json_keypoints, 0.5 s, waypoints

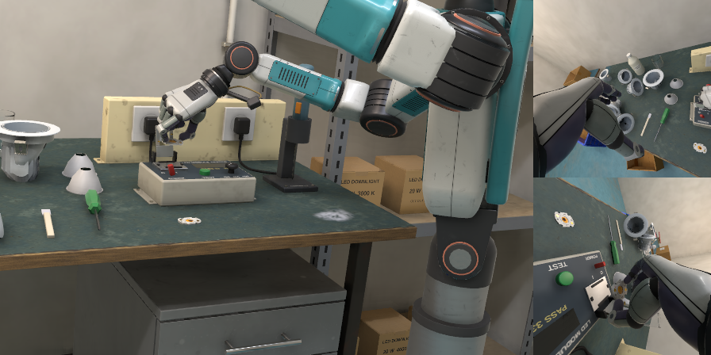R 621 -288 111, 41 -14 -90, 37 93 2, 15, tips 17 23 105, 17 72 105, 7 33 78, -8 30 70, -17 31 63. L 586 -63 445, 0 0 -100, -100 0 0, 93, tips 15 10 122, 21 -103 119, 4 -105 123, -13 -106 119, -28 -102 98. Camera -28 1277 517, 26 -93 -26, -95 -30 11
{"right": {"points": [571.2, -271.6, 218.6, 614.5, -304.5, 110.2, 627.3, -272.3, 111.1], "thumb": [16.8, 23.0, 104.6], "index": [16.9, 72.4, 105.5], "middle": [6.7, 33.1, 77.6], "ring": [-7.8, 29.6, 70.3], "little": [-17.1, 30.6, 62.6]}, "left": {"points": [586.2, -63.2, 565.2, 529.6, -63.3, 445.2, 642.7, -63.3, 445.1], "thumb": [15.0, 9.7, 122.0], "index": [21.2, -103.4, 119.0], "middle": [4.0, -104.9, 122.9], "ring": [-12.5, -105.6, 119.4], "little": [-28.4, -101.5, 98.4]}}

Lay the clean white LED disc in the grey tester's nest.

{"right": {"points": [583.6, -279.3, 188.3, 615.5, -304.7, 74.4, 626.9, -276.1, 75.3], "thumb": [16.9, 26.1, 103.4], "index": [17.1, 70.3, 104.8], "middle": [6.7, 33.1, 77.8], "ring": [-8.3, 29.4, 69.4], "little": [-16.8, 30.6, 63.8]}, "left": {"points": [586.2, -63.3, 565.0, 529.7, -63.3, 445.0, 642.8, -63.2, 445.0]}}
